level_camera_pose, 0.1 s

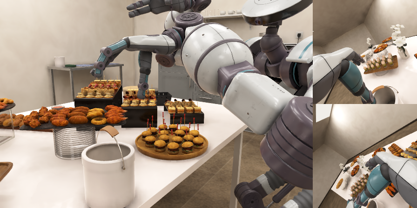R -24 -128 925, -36 25 -90, -90 14 40, 119, tips 21 -14 152, 30 130 154, 6 130 155. L -91 97 653, -41 87 -28, 71 50 50, 119, tips 21 14 151, 30 -130 153, 6 -130 154. Camera 410, 0 23 97, 100 0 0
R494468481464525410410514540119t500500500i500500500m500500500 L477524413459587472571550550119t500500500i500500500m500500500

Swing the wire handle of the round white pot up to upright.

L480519415459587473571549550119
